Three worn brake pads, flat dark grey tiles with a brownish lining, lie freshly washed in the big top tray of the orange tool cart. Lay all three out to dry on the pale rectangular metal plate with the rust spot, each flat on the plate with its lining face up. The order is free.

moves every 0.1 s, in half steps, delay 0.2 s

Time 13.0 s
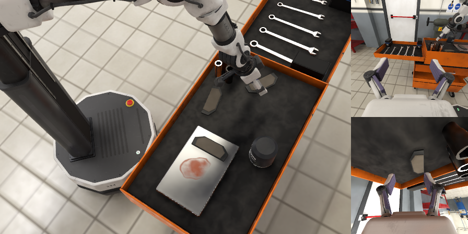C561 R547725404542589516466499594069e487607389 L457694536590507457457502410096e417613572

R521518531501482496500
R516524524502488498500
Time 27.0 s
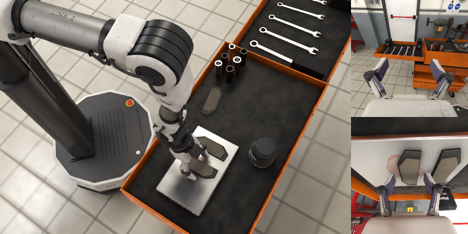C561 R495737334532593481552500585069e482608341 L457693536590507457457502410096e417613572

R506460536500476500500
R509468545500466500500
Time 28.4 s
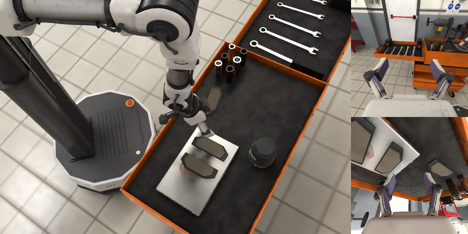C561 R503726369534594510471501596069e487597359 L457693536590507457457502410096e417613572

R509502555500456500500
R509504555502458500500
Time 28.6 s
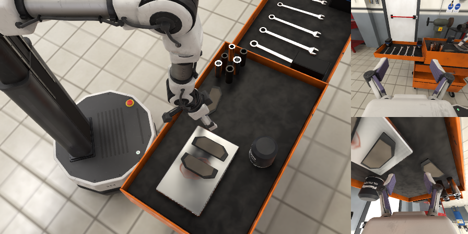C561 R504726375532594514457501590069e487597363 L457693536590507457457502410096e417613572

R508504553502458502500
R510506549500458502500
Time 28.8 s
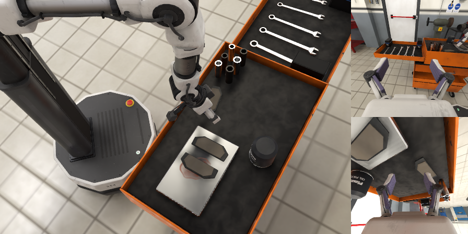C561 R505727379530594517447501585069e487597365 L456693536590507457457502410096e417613572

R508506547500456500500
R505508546502458500500
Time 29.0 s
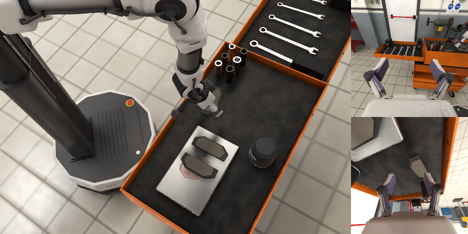C561 R506727385527594522435500576069e488598369 L456694536590507457457502410096e417613572

R504510540502458502500
R505512534500460502500
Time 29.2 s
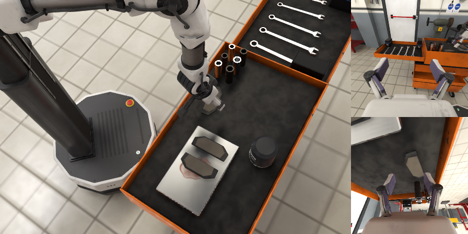C561 R507728391522594526422501563069e488599375 L457694536590507457457502410096e417613572

R502514524500466500500
R500512514500474500500
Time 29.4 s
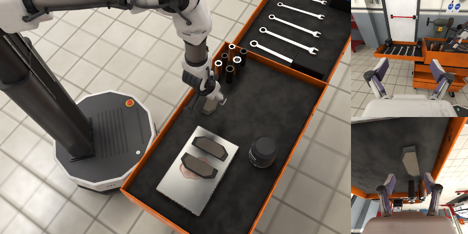C561 R508730395517594529414500551069e488601377 L456694536590507457457502410096e417613572

R497506505502484500500
hold
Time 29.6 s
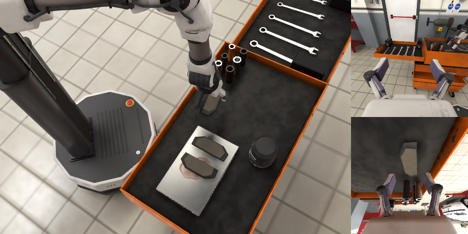C561 R509731397513594530409500541069e488603378 L457694536590507457457502410096e417613572

hold
hold
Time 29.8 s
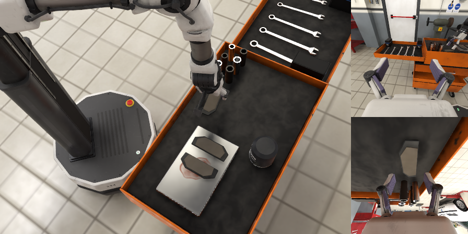C561 R509732398512594531407499537069e488603378 L457694536590507457457502410096e417613572

hold
hold
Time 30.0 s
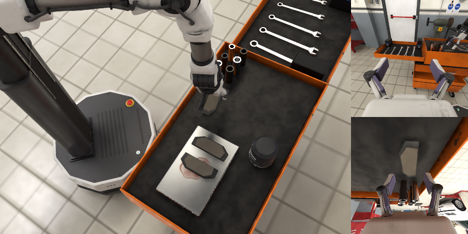C561 R509732398512594532407499537069e488603378 L456694536590507457457502410096e417613572

hold
R496500499
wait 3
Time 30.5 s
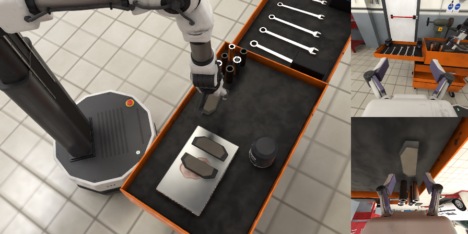C561 R509732398512594532407499537069e488603378 L456694536590507457457502410096e417613572

R495522497
R495542497500500498500
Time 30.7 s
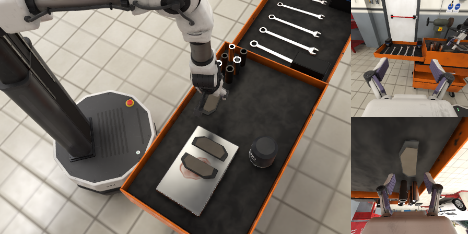C561 R509732398512594532407499537069e488603378 L456694536590507457457502410096e417613572

R495546497
R497532496
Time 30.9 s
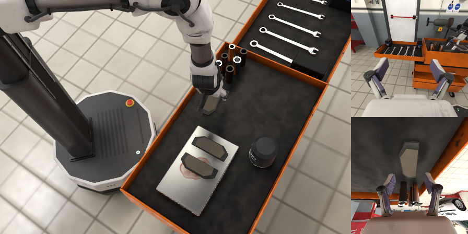C561 R508736398512594532407500537069e488607379 L456694536590507457457502410096e417613572

R498518498
R496506499
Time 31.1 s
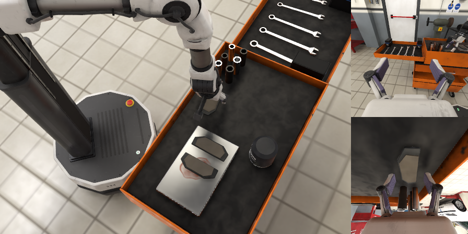C561 R509740397512594532407500537069e487611379 L457694536590507457457502410096e417613572

hold
hold
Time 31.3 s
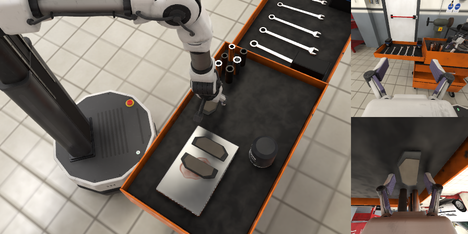C561 R509741397513594532407500537069e487612379 L457693536590507457457502410096e417613572

hold
R498498498500500500460
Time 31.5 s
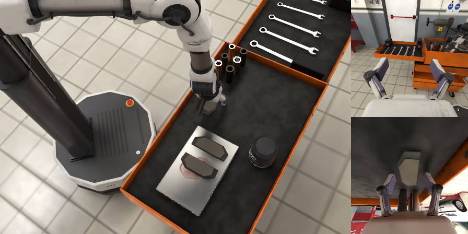C561 R508741397513594532407500537069e487612379 L456693536590507457457502410096e417613572

R498498498500500500460
R496498499500500500460
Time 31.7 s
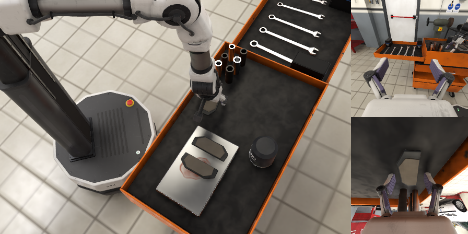C561 R508741397513594532407500537065e487612379 L456694536590507457457502410096e417613572

R496500499500500500460
R496498499500500500490
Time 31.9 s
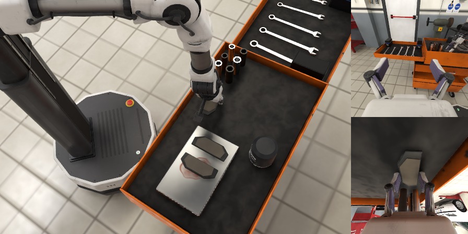C561 R508741397512594531407500537045e487612379 L456694536590507457457502410096e417613572

R498500498500500500490
R498500498500500500490
hold
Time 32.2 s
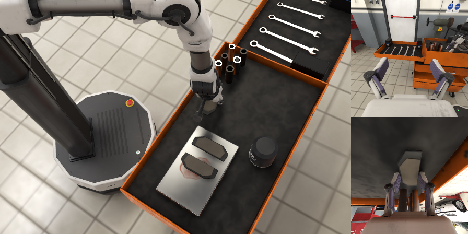C561 R508741397512594531407500537045e487612379 L456694536590507457457502410096e417613572

hold
hold
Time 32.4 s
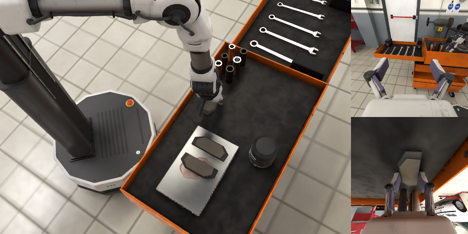C561 R508741397512594531407500537045e487612379 L456693536590507457457502410096e417613572

hold
R494478491500502500500
R491456479500506500500
R486446464500518500500
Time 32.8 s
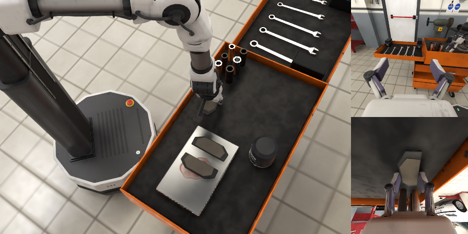C561 R508741397512594531407500537045e487611379 L456694536590507457457502410096e417613572

R480450452500530500500
R479458443500538500500
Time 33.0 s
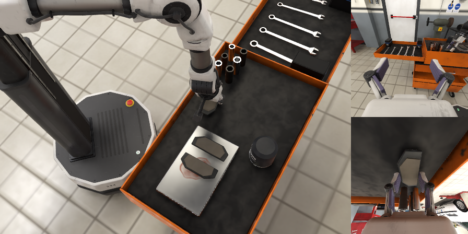C561 R508736395513594531408500540045e488605376 L457694536590507457457502410096e417613572

R480466438500540500500
R480474436500540500500
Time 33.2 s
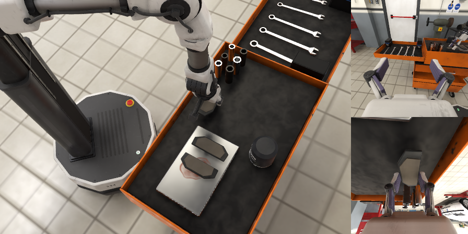C561 R506731390517594529413500550045e488601370 L456693536590507457457502410096e417613572

R478478437500540500500
R480482436500542500500
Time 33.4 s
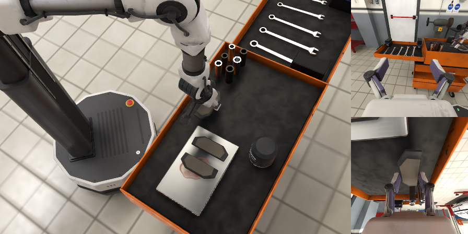C561 R504728384521594527421500562045e487598364 L456693536590507457457502410096e417613572

R478484435498542500500
R479486434498540500500
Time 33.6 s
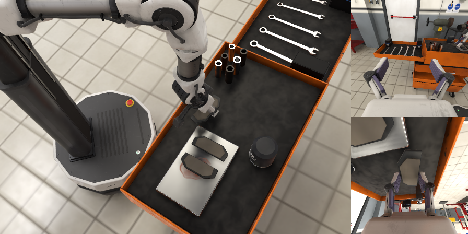C561 R502726378524594524431500572045e487596358 L457693536590507457457502410096e417613572

R479488434500540500500
R479492434500542500500
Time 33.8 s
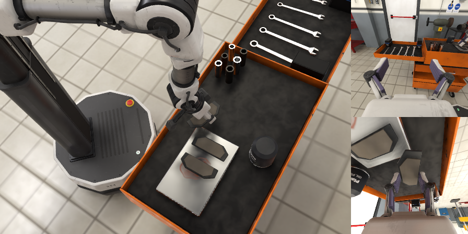C561 R501725373527594521439500579045e486596355 L457693536590507457457502410096e417613572

R479492434500542500500
R481494432498542500500
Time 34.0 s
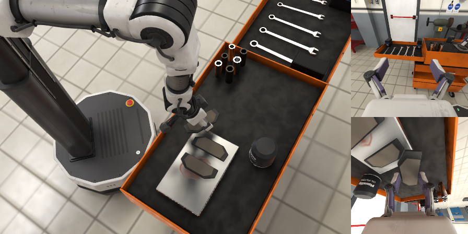C561 R499724365530594516453500588045e484595346 L456693536590507457456502410096e417613572

R479496432498540500500
R479498432500542500500
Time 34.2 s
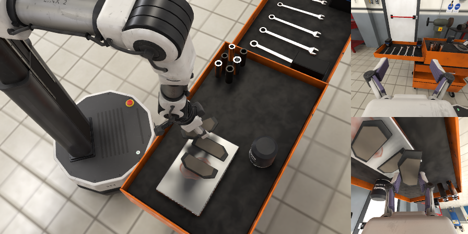C561 R497723358532594512466500594045e481594340 L457693536590507457457502410096e417613572

R479500434500542500500
R479502434500542500500
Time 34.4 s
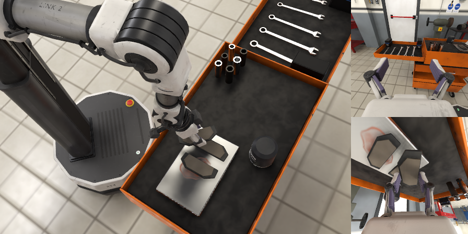C561 R495723352533594507480500598045e479595333 L457693536590507457457502410096e417613572

R479504434498540500500
R479506434498540500500
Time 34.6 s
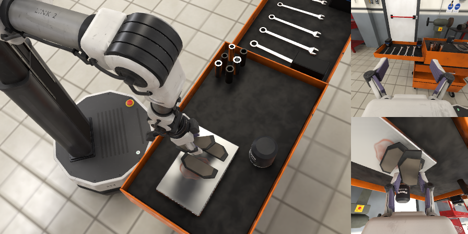C561 R493724345533594502494500600045e476595328 L456693536590507457457502410096e417613572

R479508434498542498500
R480512436498542498500
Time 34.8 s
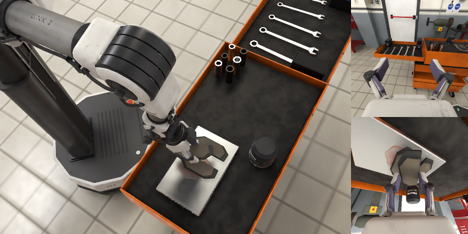C561 R491724339533594498507500600045e473596323 L457693535590507457457502410096e417613572

R480516436498542500500
R481520442500538500500
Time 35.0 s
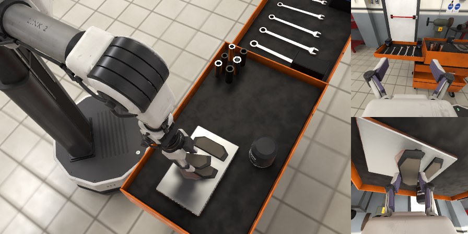C561 R489725332533594493522500598045e471598320 L457693535590507457457502410096e417613572

R484522448500536500500
R485526458500528500500
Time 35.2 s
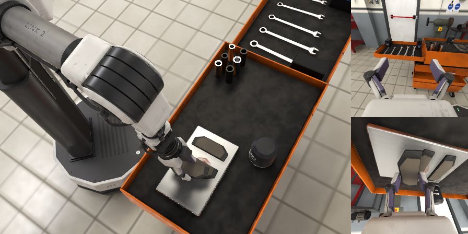C561 R487727326531594488535500594045e470599317 L457693535590507457457502410096e417613572

R488530465498520500500
R493530479498512498500
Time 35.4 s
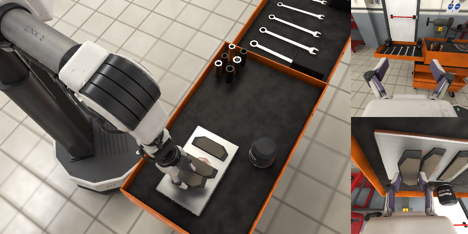C561 R486729323530594486543500590045e469600317 L457693535590507457457502410096e417613572

R496526488
R497514496
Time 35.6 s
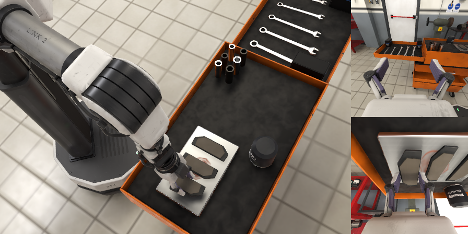C561 R485733319528594483550500586045e470603317 L457693535590507457457502410096e417613572

hold
R496498501
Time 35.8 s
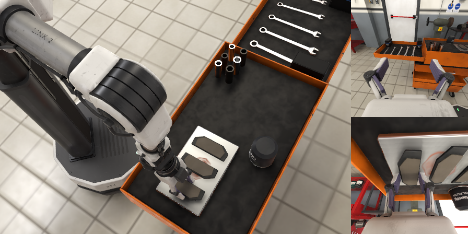C561 R485736317528594482552500585045e472607320 L457693535590507457457502410096e417613572

hold
hold
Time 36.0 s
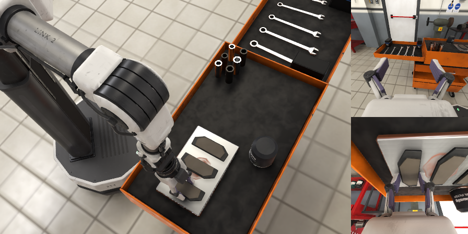C561 R485737317529594482552500585045e472607320 L457693535590507457457502410096e417613572

R498498500500500500524
hold
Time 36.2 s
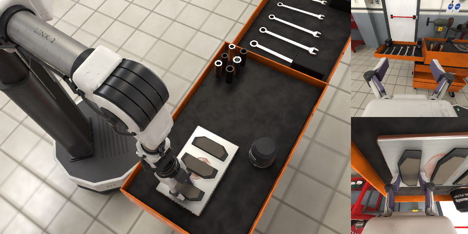C561 R484737317529594482552500585045e472607320 L456693535590507457457502410096e417613572

hold
hold
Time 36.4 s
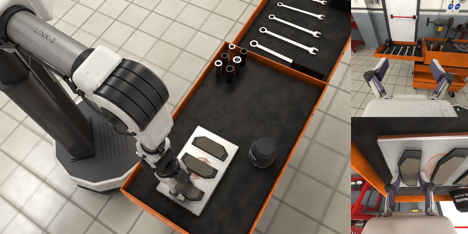C561 R484737317529594482552500585053e472607320 L457693535590507457457502410096e417613572

hold
hold
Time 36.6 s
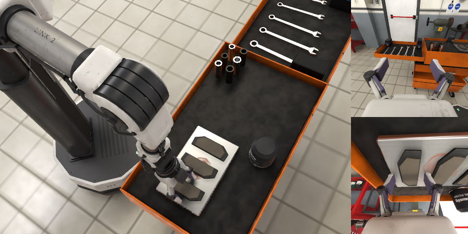C561 R484737317529594482552500585069e472607320 L457693536590507457457502410096e417613572

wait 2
R499472504
R501444508
R507416521
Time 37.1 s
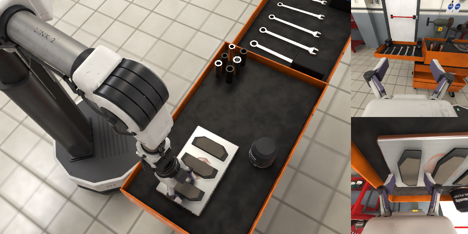C561 R484736317528594482552501585069e471606319 L457693535590507457457502410096e417613572

R514402534
R521394545
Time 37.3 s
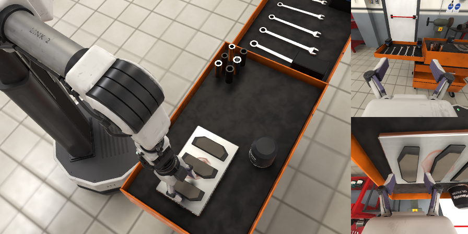C561 R485730318529594482552500585069e467599314 L457693535590507457457502410096e417613572

R524398551
R522416549
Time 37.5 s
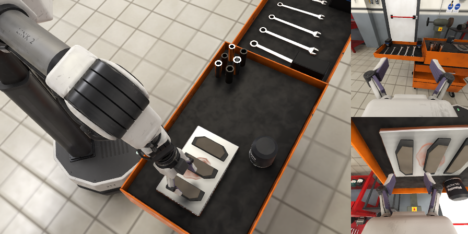C561 R486720322529594482552500585069e462591310 L456693535590507457457502410096e417613572

R518438540
R510464525
